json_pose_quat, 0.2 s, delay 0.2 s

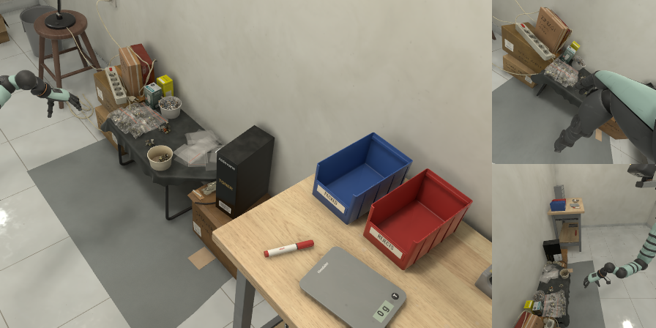R 437 127 248, 0 0 -100, 100 0 0, 96, tips 15 -12 123, 26 105 124, 5 106 125, -16 106 122, -40 102 103. Base. Camera -71 -1637 1649, 47 53 -70, 78 -62 6
{"arm": {"position": [0.437, 0.127, 0.248], "rotation": [0.001, -0.707, -0.707, 0.000], "gripper": 0.096, "thumb": [0.015, -0.012, 0.123], "index": [0.026, 0.105, 0.124], "middle": [0.005, 0.106, 0.125], "ring": [-0.016, 0.106, 0.122], "little": [-0.040, 0.102, 0.103]}, "base": [0.000, 0.000, 0.000]}

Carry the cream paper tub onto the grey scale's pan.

{"base": [0.018, -0.035, -0.012]}
